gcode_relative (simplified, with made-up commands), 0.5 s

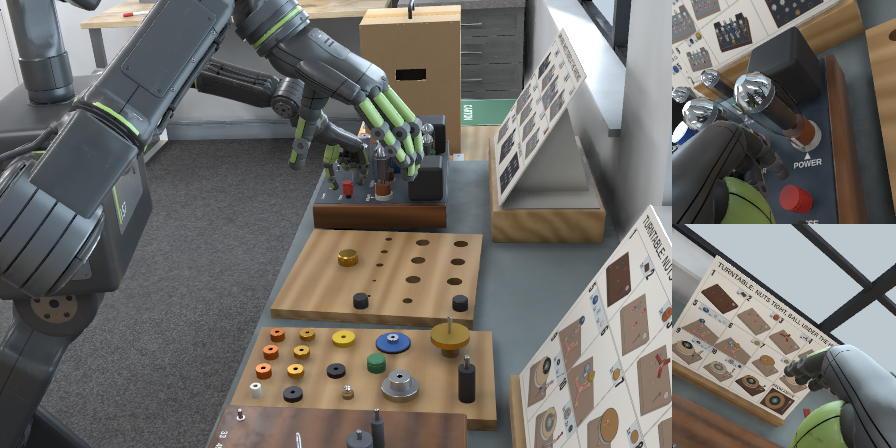R 422 -337 453, 0 0 -100, 97 -26 0, 96, tips 15 -12 123, 21 106 124, 4 106 125, -13 107 122, -28 104 102. L 432 481 97, 0 0 -100, -97 -25 0, 24, tips 15 -20 124, 15 -75 125, 6 -43 72, -10 -40 63, -21 -39 57. Base. Camera 399 -1087 735, 0 91 -42, 100 -3 -7

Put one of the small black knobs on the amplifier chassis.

T2 G91 G1 X-0.4 Y-3.3 Z26.2 A0.0 B0.0 C0.0 S24.7
T2 M100 (middle) 0.1 0.1 0.9
T2 M100 (ring) 0.1 0.8 1.5
T2 M100 (little) -0.3 -0.5 1.1
